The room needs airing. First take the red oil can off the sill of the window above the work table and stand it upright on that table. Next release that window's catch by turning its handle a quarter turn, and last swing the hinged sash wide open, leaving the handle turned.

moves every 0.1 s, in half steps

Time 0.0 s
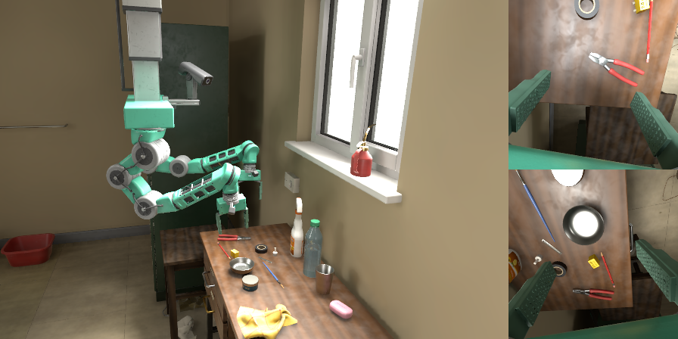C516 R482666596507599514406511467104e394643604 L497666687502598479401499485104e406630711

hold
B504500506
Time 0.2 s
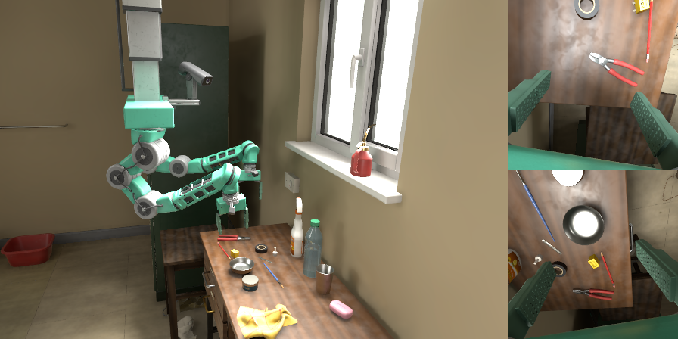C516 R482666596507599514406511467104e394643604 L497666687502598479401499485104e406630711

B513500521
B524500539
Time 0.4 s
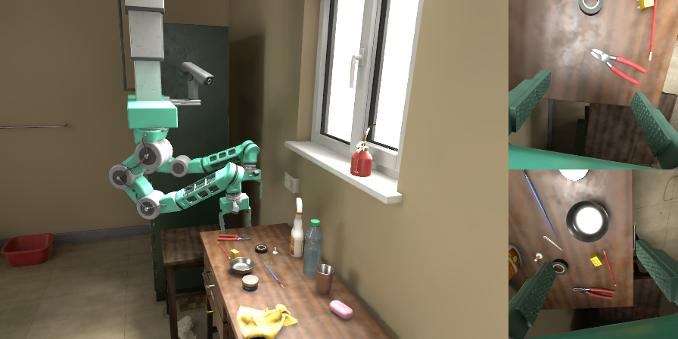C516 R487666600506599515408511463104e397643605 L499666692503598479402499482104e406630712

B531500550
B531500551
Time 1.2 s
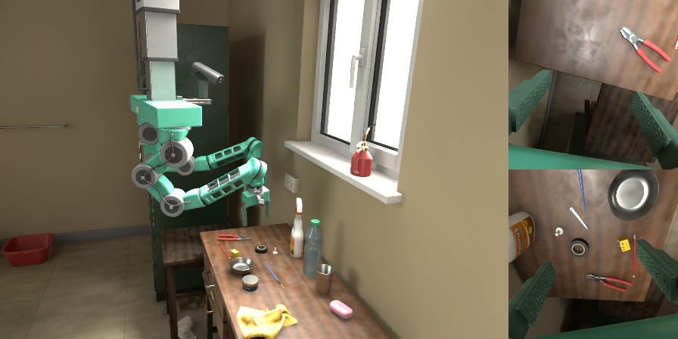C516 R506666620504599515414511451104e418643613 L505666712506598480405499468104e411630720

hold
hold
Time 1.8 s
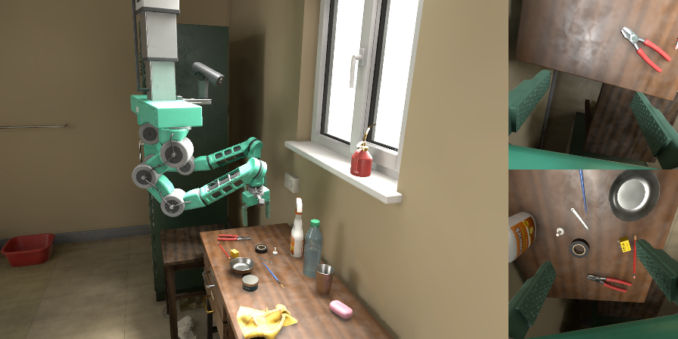C516 R506666620505599514414511450104e418643613 L505666713506598480405499468104e411630720

R509500483494494496500
R514500475490492495500
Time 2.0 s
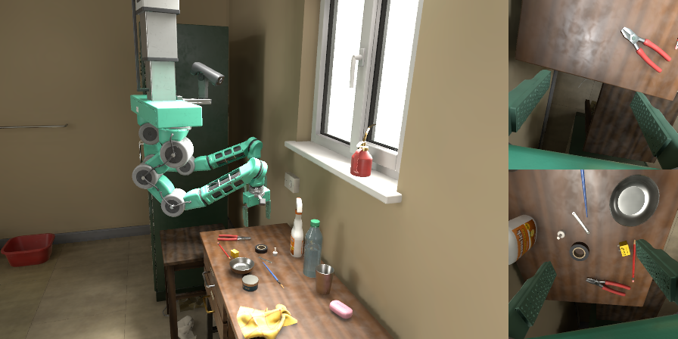C516 R508666618506599512416511448104e418643613 L505666713506598480405499468104e411630720

R518500469485490493500
R521500462483486491500
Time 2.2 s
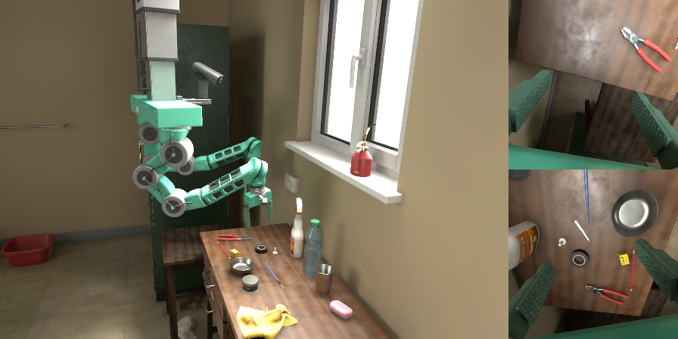C516 R510666614508599507418510444104e419643613 L505666713506598480405499468104e411630720

R525498454479484492500
R528494446477482490500e512500499
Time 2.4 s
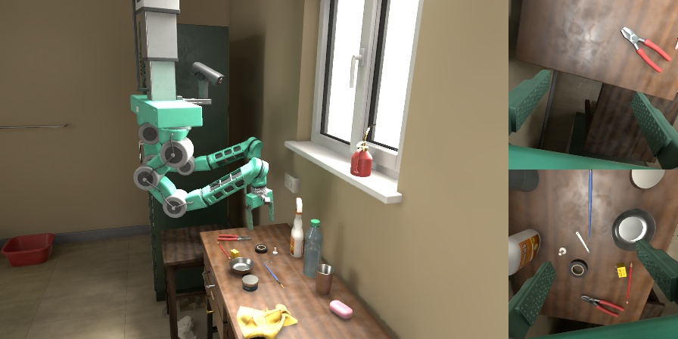C516 R512666609511599500422508438104e420644613 L505666713506598480405499468104e411630720

R533490439473480490500e512498499
R537486433469478490500e514500499
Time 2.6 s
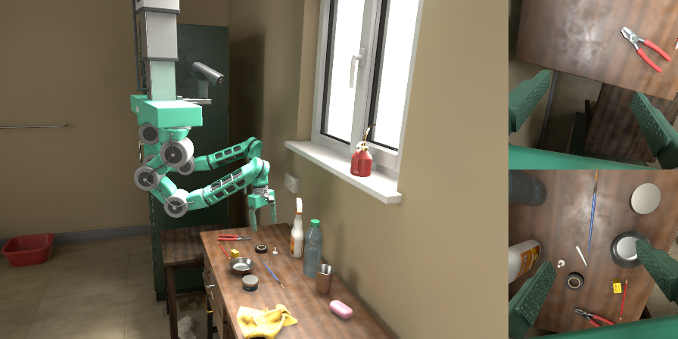C516 R516665602515599491428504431104e421644613 L505666713506598480405499468104e411630720

R539482429465476491500e514500499
R542474425463474489500e514502499
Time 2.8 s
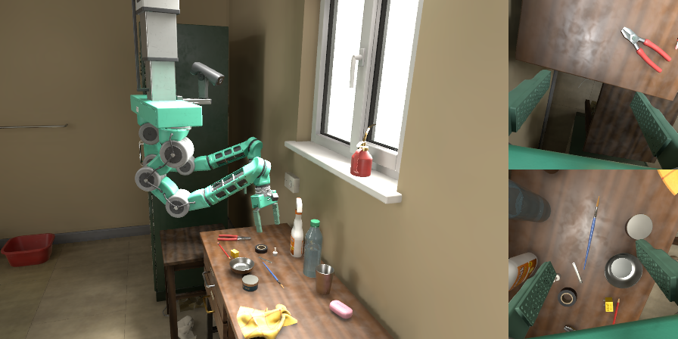C516 R520662595519596480434498425104e423644612 L505666713506598480405499468104e411630720

R546468418459472491500e516502499
R548460414455470491500e516500499
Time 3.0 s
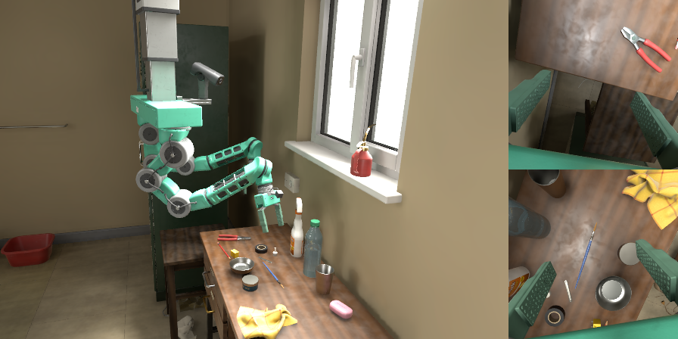C516 R525659586525592469442488419104e425644612 L505666713506598480405499468104e411630720

R551448410451470494500
R553438410447470494500
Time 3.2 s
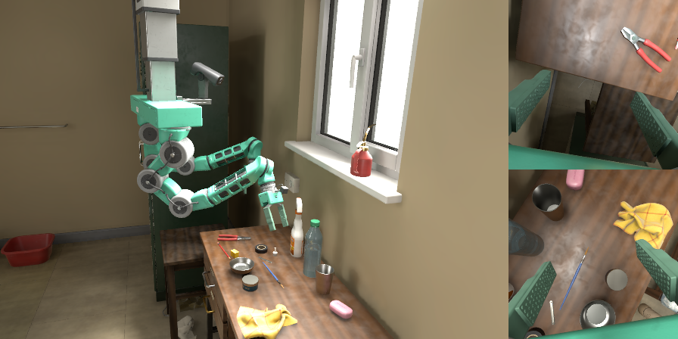C516 R530653576530585456451474417104e427644612 L505666713506598480405499468104e411630720

R555426410444468496500
R554418414440468499500
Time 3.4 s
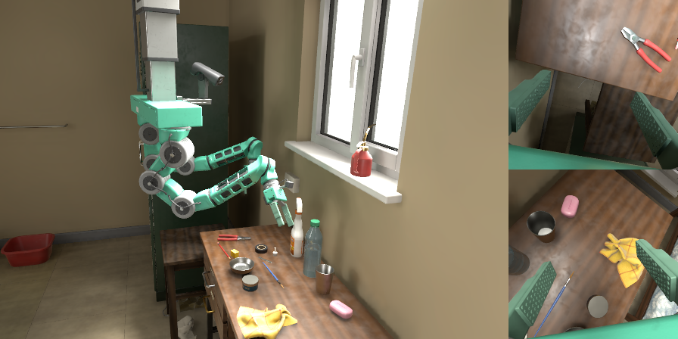C516 R536645567537574444460458418104e430644612 L505666713506598480405499468104e411630720

R554406414436470503500
R552396420432470505500
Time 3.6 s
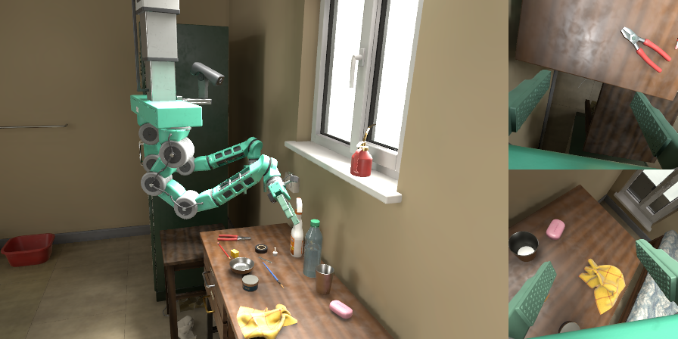C516 R540638560541564435467444424104e433645611 L505666713506598480405499468104e411630720

R553382426428472507500
R551372436425472510500e524496494
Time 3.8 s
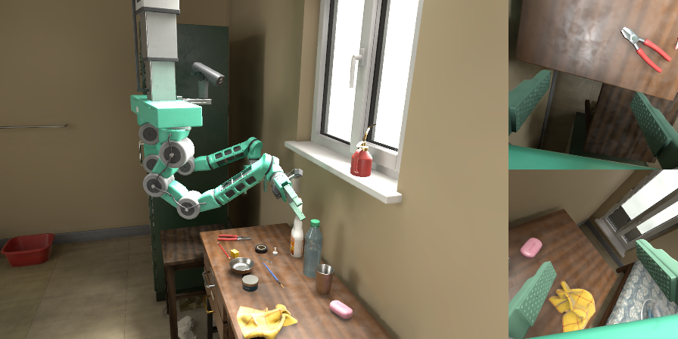C516 R547623551548543424479421442104e436644611 L505666713506598480405499468104e411630720

R550364446423476512500e524494494
R547358458419478514500e524494494
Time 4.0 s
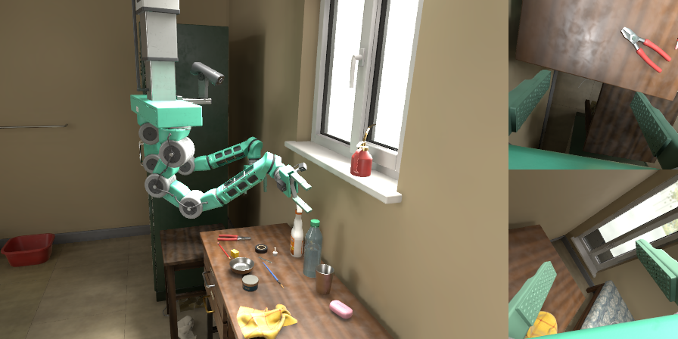C516 R552609545553524419487408464104e438644610 L505666713506598480405499468104e411630720

R544354471415482517500
R541350485413486519500
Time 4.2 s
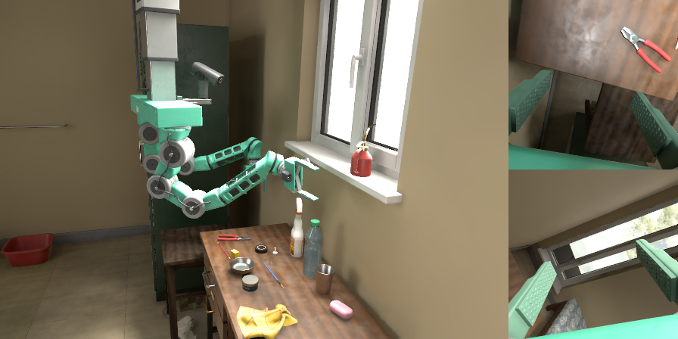C516 R556597543556508418493401486104e441643609 L505666713506598480405499468104e411630720

R538350501413488519500
R535354515411492521500
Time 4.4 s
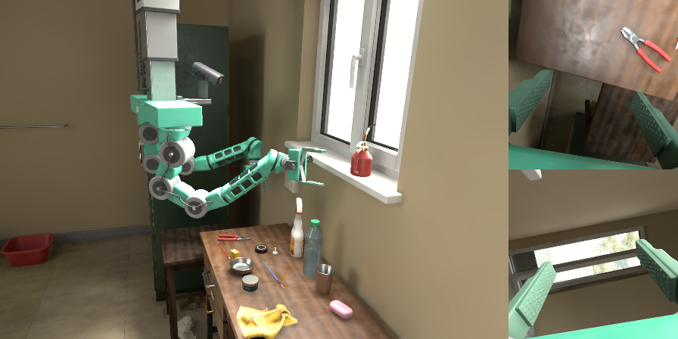C516 R560582543560487421500401516104e444642608 L505666713506598480405499468104e411630720

R532358530407496521500
R531366544407500521500
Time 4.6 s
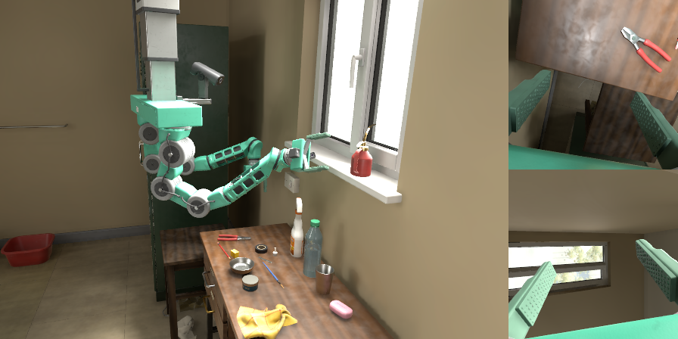C516 R563567545563468429508412547104e447641607 L505666713506598480405499468104e411630720

R530374558405504521500
R529386568405508519500
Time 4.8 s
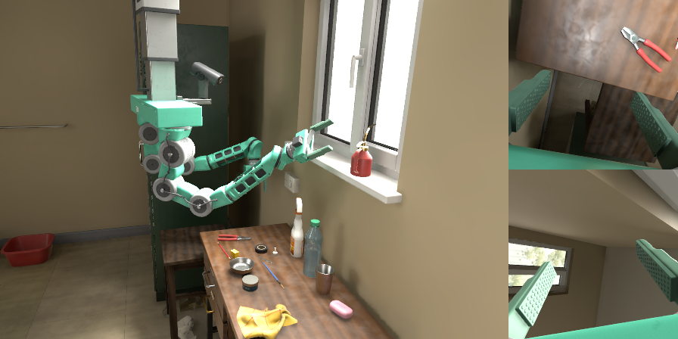C516 R567550553565447446516440578104e450639606 L505666713506598480405499468104e411630720

R528402576405510519500e529490484
R528418582405512519500e529490484
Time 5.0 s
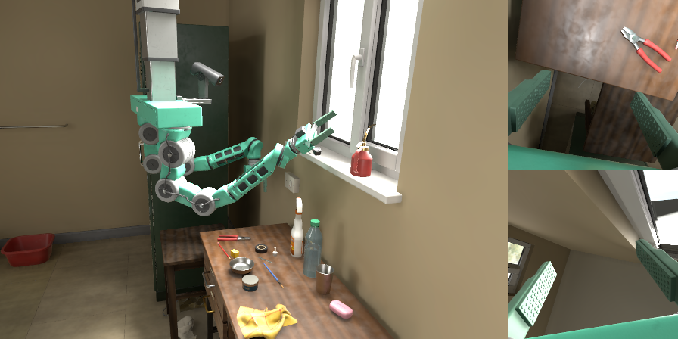C516 R570541561568436463523471593104e453638604 L505666713506598480405499468104e411630720

R527432588403514517500
R527448588405516513500
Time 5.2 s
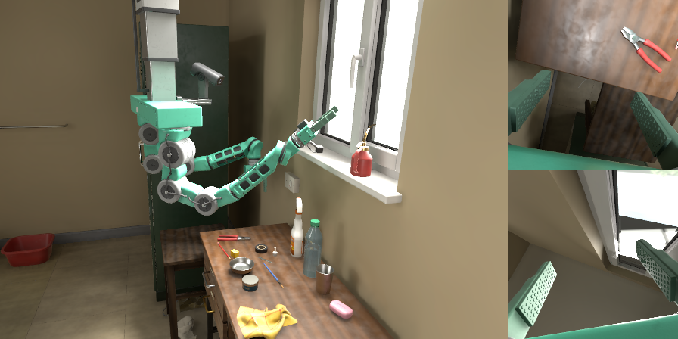C516 R573534570570431482530505595104e456637603 L505666713506598480405499468104e411630720

R527466590405516513500e531488482
R527482586405516511500e527484482
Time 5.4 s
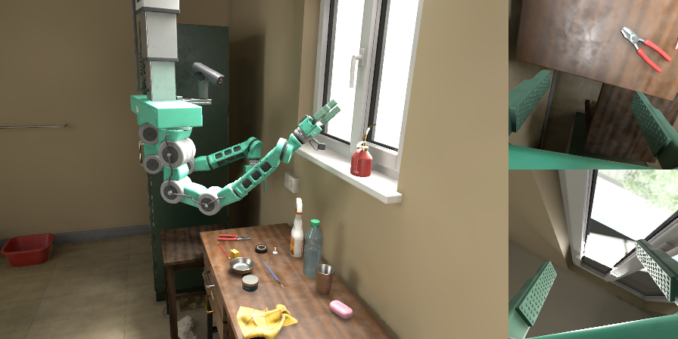C516 R576531579572431501534537586104e459636601 L505666713506598480405499468104e411630720

R524500580406516509500e525480482
R524516574408516507500e523482482
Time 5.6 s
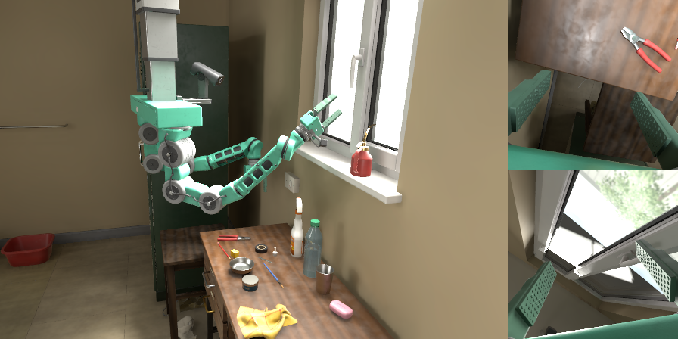C516 R578532587575437519538564567104e462634599 L505666713506598480405499468104e411630720

R523526568408516507500e523480482
R522536556410514505500e523478482
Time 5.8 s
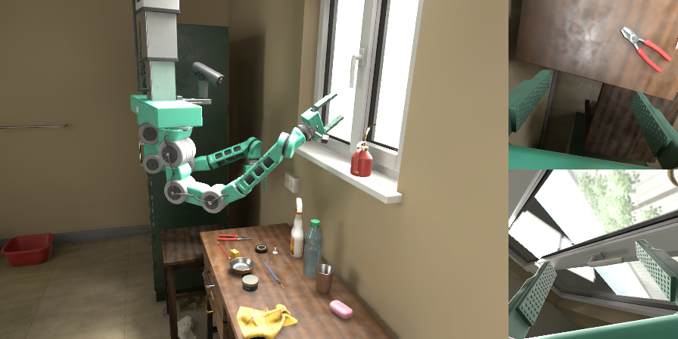C516 R580533592577444530539579547104e464632598 L505666713506598480405499468104e411630720

R521546544412512505500e521478482
R519556535414510505500e519476483
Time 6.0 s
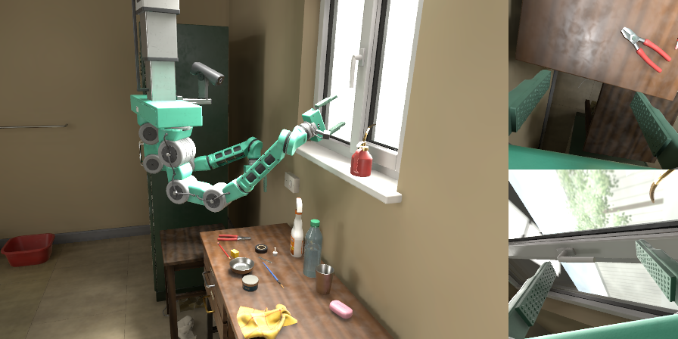C516 R583539598580460544540591511104e466629596 L505666713506598480405499468104e411630720

R514560523418508504500e519476483
R511564511422506504500e517478483
